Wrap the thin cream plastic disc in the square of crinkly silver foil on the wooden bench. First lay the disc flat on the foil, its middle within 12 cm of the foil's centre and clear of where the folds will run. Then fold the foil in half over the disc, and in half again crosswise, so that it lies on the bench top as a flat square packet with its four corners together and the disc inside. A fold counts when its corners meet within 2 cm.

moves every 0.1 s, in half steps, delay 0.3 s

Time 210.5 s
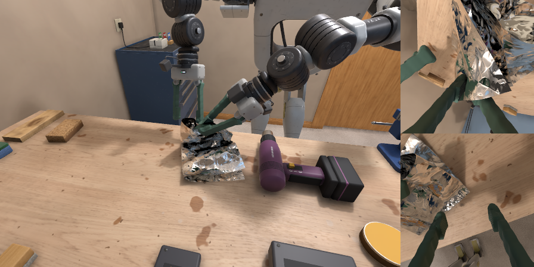C534 R488581388497595470413512547073e446476460 L499575362426567510512528405001e625511383

R442494500517528483500 L502482499
R451496492517528483495 L503480500
R462498483517526483500 L503480500
R472498474517526483496 L501480502
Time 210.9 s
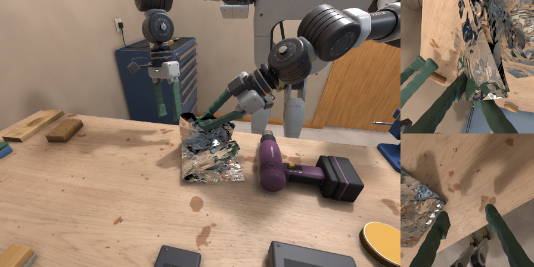C534 R474579391506598482426517565064e443476468 L499570362426567510512528405001e626510381

R486500462517526483500 L501482502
R500502448516526481496 L503482500
R514502433514526483500e539502414 L502488499
R523504425515526484496
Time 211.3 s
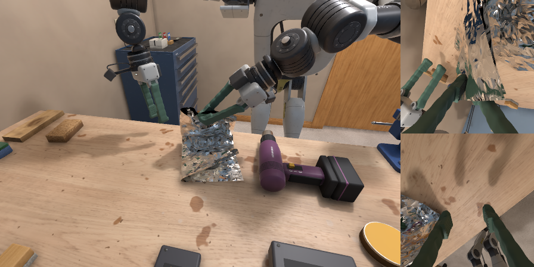C534 R464578386519598493445516582055e445477462 L499566362426566510512528405001e627508380

R528504423515526484500
R531506423515526484496
R528506426514524483500e584518401
R525506431513524484500e588520406
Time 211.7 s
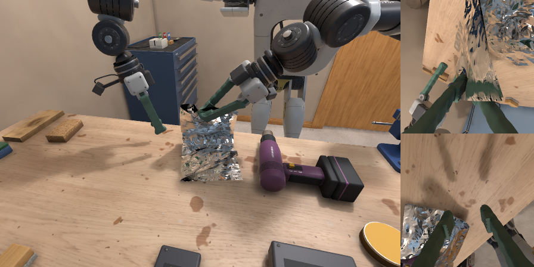C534 R468579372531595499464512593047e453478444 L500564362426567510512528405001e627507380

R528504428512524487497e593532418
R538508425512524487500e590550430
R549510437509518489500e567546453
R552514463505508493500
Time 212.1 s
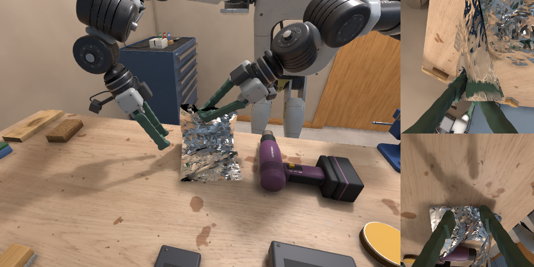C534 R474580356544590503483505598041e471482422 L500564362426567510512528405001e627507380

R541516483500504497500
L500500503
hold
R500500500
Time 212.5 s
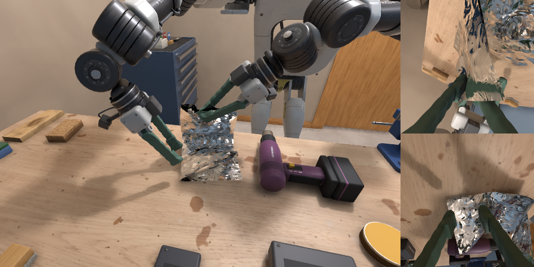C534 R484583345550587504493499600040e486491410 L500564362426567510512528405001e627507380

hold
R500500500
R500502500
R508514501
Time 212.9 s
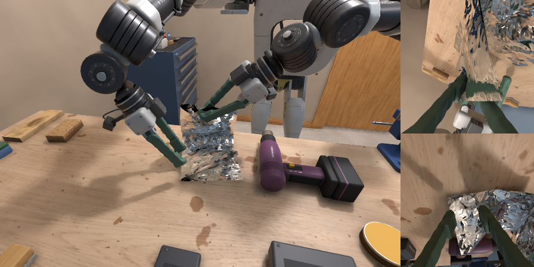C534 R486583345550587503494500600040e486491410 L500564362426567510512528405001e627507380

R517530501
R518538500
R517536498
R513530500
R506524500
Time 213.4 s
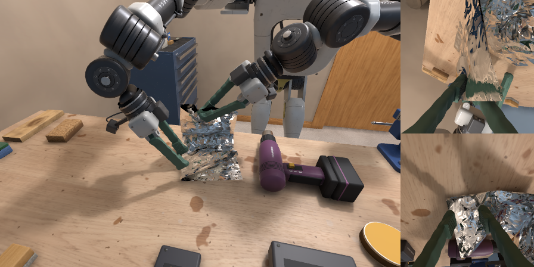C534 R487585345550587503494500600040e487493410 L500564362426567510512528405001e627507380

R499516508
R499508520
R497500524
R498500528
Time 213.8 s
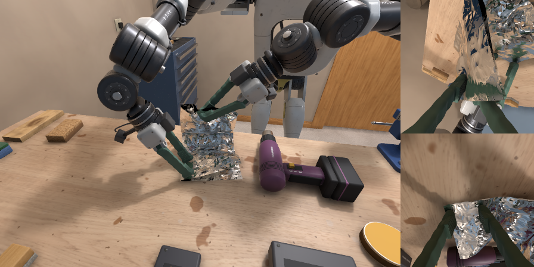C534 R490593345550587503494500600040e488497410 L500564362426567510512528405001e627507380

R498500528
R498500525
R498500525
R498500525
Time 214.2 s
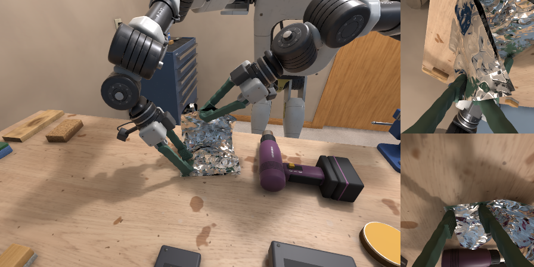C534 R490594349550587503494500600040e481495414 L500564362426566510512528405001e627507380

R498500525
R500500524
R499500517
hold
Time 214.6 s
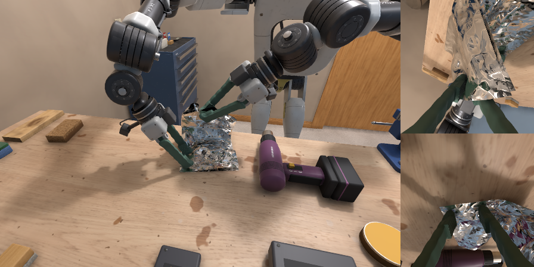C534 R489594355549587503494500600040e473493420 L500564362426566510512528405001e627507380

hold
hold
hold
hold
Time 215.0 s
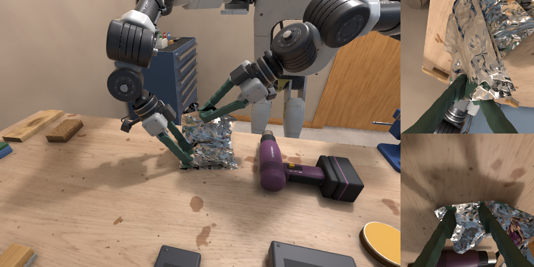C534 R489594359550587503494500600040e469492423 L500564362426566510512528405001e627507380

Le495514507
Le494524511
L500500500e494522511
L500500500e494520508
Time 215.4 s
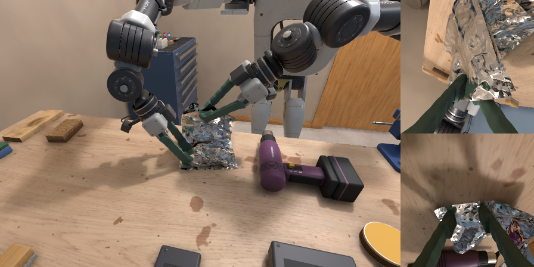C534 R489594359550587503494500600040e470492423 L500564362426567510512528405001e627507380

L499498517494502500500e504522505
L500498537487504500500e516526497
L502496551484508500500
L503498556484510500500
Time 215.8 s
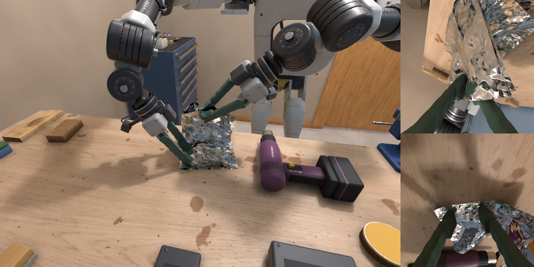C534 R489594359550587503494500600040e470492423 L500564362426567510512528405001e626511382

L502496554482508500500
L500496555479506500500
L497496555475504498500
R500498500 L499496554472504498500
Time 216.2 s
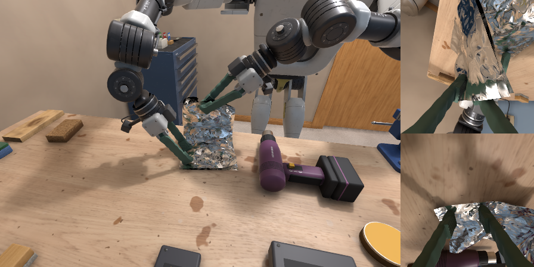C534 R489594359550587503494500600040e470492423 L500563373426567506507516402001e629516381

R500484500 L499498554469502498500
R501466502 L498502552467500499500
R499460514 L496506554465500499500e481496509
R495466531 L498510552465500499500
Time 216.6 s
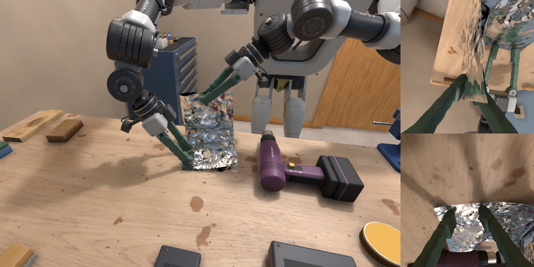C534 R489593359550587503494500600040e470492423 L500562385427568495504496400001e631519382

R495480546500502500500 L498512547466500497500e476506518
R494492555 L497512542469500498500e476508521
R496500556500502497500 L499510527480500499500
R498500549500502497500
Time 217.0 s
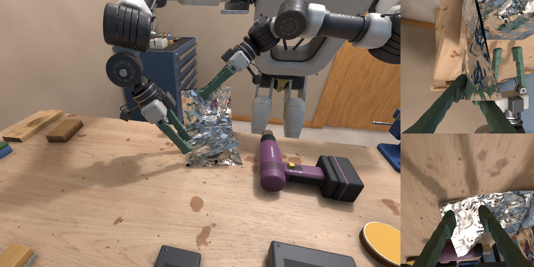C534 R489587362549587503494500600040e465487428 L500563395427566479504474404001e627519384

R499500533502502499500
L502500499500500500500
L502500499
hold
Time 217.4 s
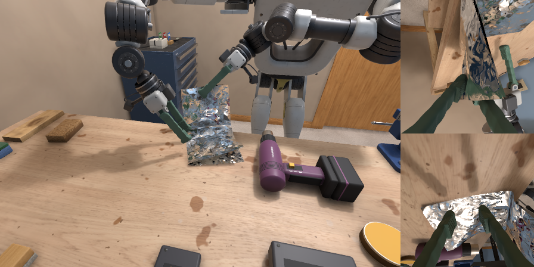C534 R488586374550587502496501600040e455486440 L499565401428562470503460409001e624520387

R500500500
hold
L500500500
R501500502
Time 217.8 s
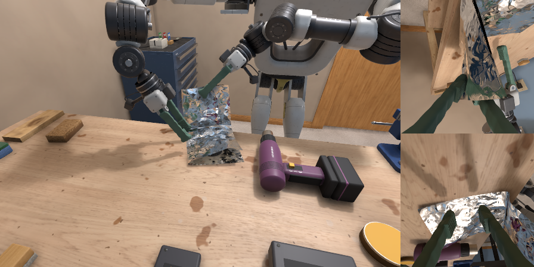C534 R488586375550587502496500600040e454486442 L499565401428562470503459409001e624520387

R507506515500498500500
R512512526500494500500
R515516529500492500500
R512518524500494500500
R507522515
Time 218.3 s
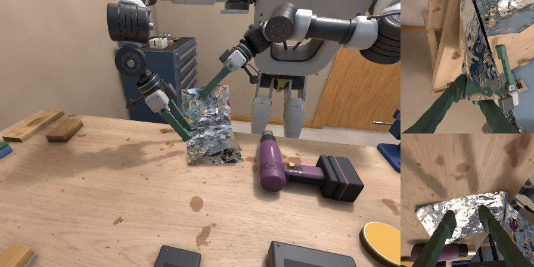C534 R489586377550587503495500600040e453487442 L500565401428562470503460409001e624520387

R502522506 L502500499501500502500
R501522502 L503494495511498504500
R501520502 L509488489519496507500
R500512500 L512486487525496508500
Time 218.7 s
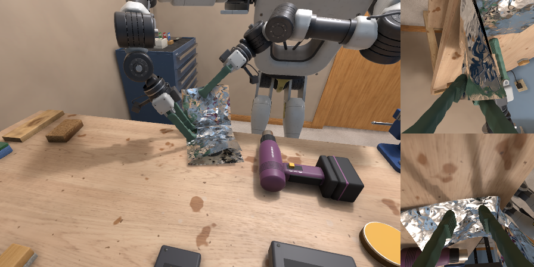C534 R491590381550587505491500600040e452489445 L500565401428562470503460409001e624520387

R500504500 L511486482528496508500
L507490481526498506500
L504494480525498505500
L503496482522500505500
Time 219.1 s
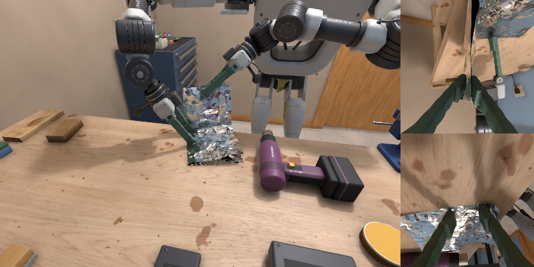C534 R491594381550586505491500600040e452491444 L501562398426563477508474404001e628523385

L503496479521500503500
L503496479521500503500
L501496480521500503500
L502498487513500502500
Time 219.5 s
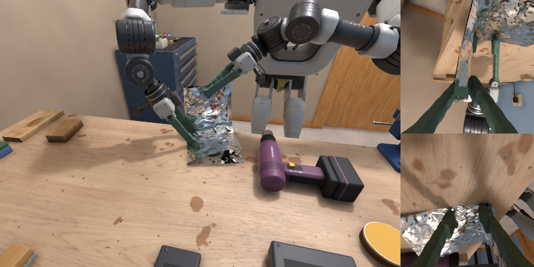C534 R491594381550586505491500600040e452491444 L502561394423563488509492401001e633526383

hold
L500498500
hold
hold
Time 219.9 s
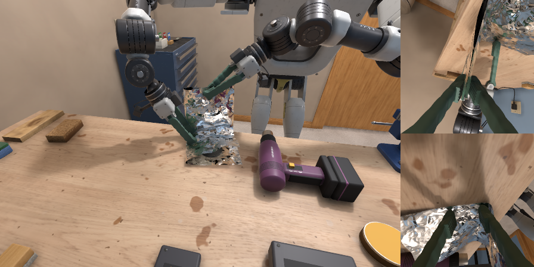C534 R492593381550586505491500600040e452490444 L503561391422563495509504400001e636528383

hold
hold
hold
R497500500
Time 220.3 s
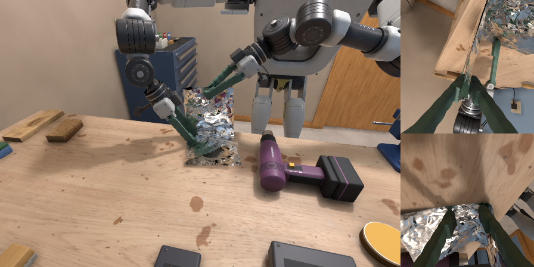C534 R492593381550586505491500600040e452490444 L503561391422563495509503400001e636528383

R497484497
R498466486498500501496
R500468457498502501500
R502486432500506500494
R503496418502508499500
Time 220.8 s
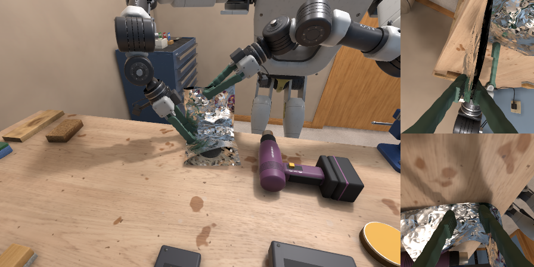C534 R491592381550587505491500600040e452490444 L503561391422563495509503400001e636528383

R502500419500508500500 L500502497503500500500
R500512442 L502502487510504499500
R500522466498504501500 L503504476518506500500e509492492
R500528482 L504504470523508502500e509492492
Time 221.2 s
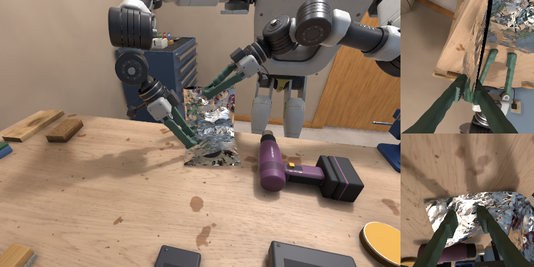C534 R491588366550586503496500600034e459489435 L503561391422563495509503400001e636528383

R499528493 L502506469523508502500e503494495
R499518498 L502508469525506502500e500494497
L501508470525504502500
R500500500500500500497 L501508470524502500500
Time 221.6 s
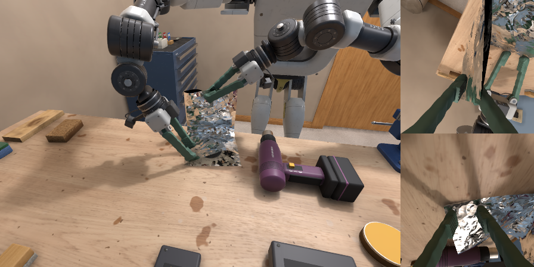C534 R491591359550587501498500600034e466492426 L503561387422562505505515401001e637527382

L502510472524500500500
L502510472525500502500
L501512473523500502500
L498506483514500501500
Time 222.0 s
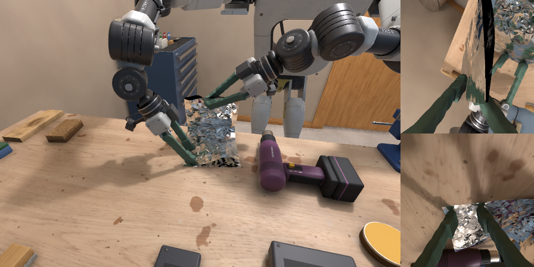C534 R491594359550587501498500600033e467493426 L504563379422559520502535406001e636525381

hold
hold
R500500500500500500503
R500500500
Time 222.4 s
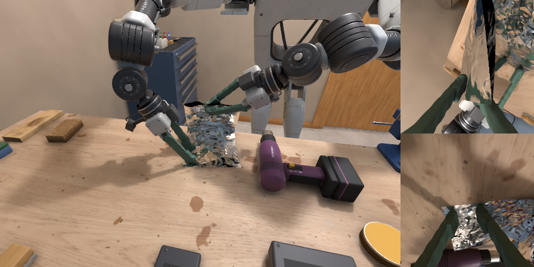C534 R491594359550587501498500600031e467493426 L504565375421555528501547412001e633523382

hold
hold
hold
hold
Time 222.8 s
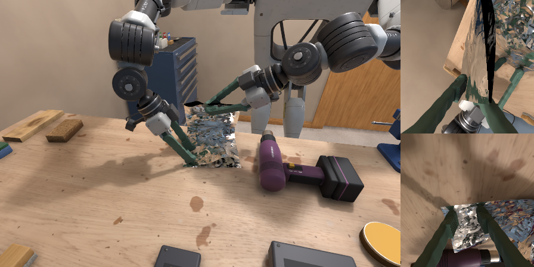C534 R491594359550587501498500600033e467493426 L504565375421555528501547412001e633523382

L501504486
L502510475500498500500
L499512472499498498500
L499514474499498498500
L499514474499498498500
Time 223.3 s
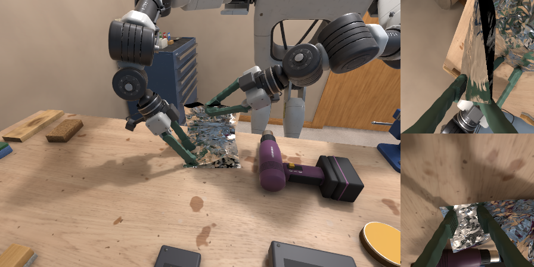C534 R491594359550587501498500600034e467493426 L504565373421555528502547412001e632522382

L499516477496498498500
L499518477
L500520479496500498500
L498520483496500498500
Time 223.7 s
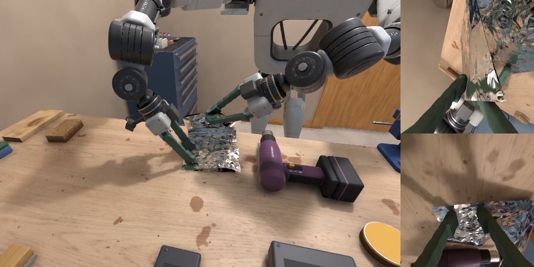C534 R491594359550587501498500600034e467493426 L504569368421556527503546411001e630519382

L498520486497500497500
L500520487497500497500
R500500500500500500497 L501518489497500497500
R500500500500500500509 L501512492497500497500
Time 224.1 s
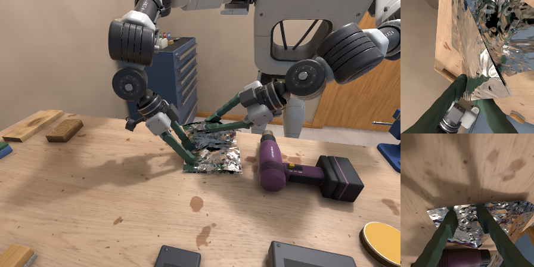C534 R491594359550587501498500600034e467493426 L504572364422557525504544410001e626517384

hold
hold
hold
hold
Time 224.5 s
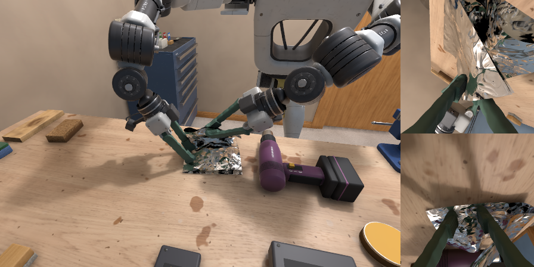C534 R491594359550587501498500600033e467493426 L504576361423559524504543410001e622514385

hold
R498492486500506500500
R499486472500510500500
R500490466500508500500
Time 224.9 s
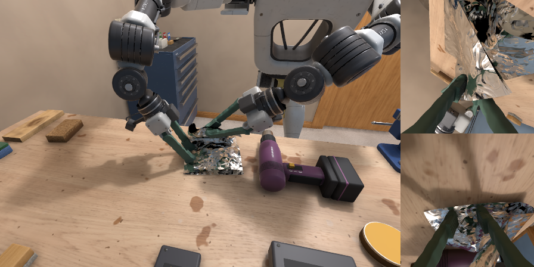C534 R491594359550587501498500600033e467493426 L504576362423560524504542409001e622514386

R501500467
R500512479
R499518493
R499514508
